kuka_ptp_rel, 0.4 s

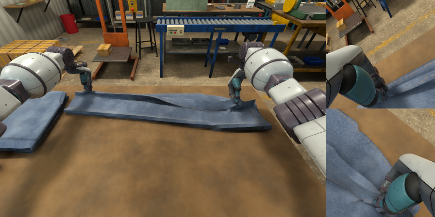R joints 97 23 -40 30 45 -101 -3, 866 -393 50, -72 -1 -70, 70 1 -72, 0, tips 23 52 153, 25 71 155, 5 61 154. L joints 96 37 -61 47 64 -61 6, 977 439 47, -16 0 -99, -99 0 16, 0, tips 20 -46 154, 30 -59 154, 11 -60 154. Torso joints 433. Base. Head 0 43. Camera 221 0 592, 73 0 -68, 0 -100 0

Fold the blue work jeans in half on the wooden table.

R: PTP_REL {A1 0.78, A2 -0.58, A3 -0.18, A4 -1.75, A5 -0.20, A6 0.54, A7 -0.64}
R: GRIP(23.1)
R: SET_thumb({thumb_x -4.8, thumb_y -53.8, thumb_z 17.6})
R: SET_index({index_x 0.5, index_y 38.4, index_z 10.3})
R: SET_middle({middle_x -1.4, middle_y 35.9, middle_z 7.9})
L: PTP_REL {A1 -0.09, A2 -0.21, A3 0.04, A4 -0.32, A5 -0.05, A6 0.19, A7 -0.11}
L: GRIP(20.0)
L: SET_thumb({thumb_x -4.8, thumb_y 54.3, thumb_z 17.3})
L: SET_index({index_x 1.2, index_y -45.2, index_z 13.2})
L: SET_middle({middle_x -1.5, middle_y -38.0, middle_z 8.4})
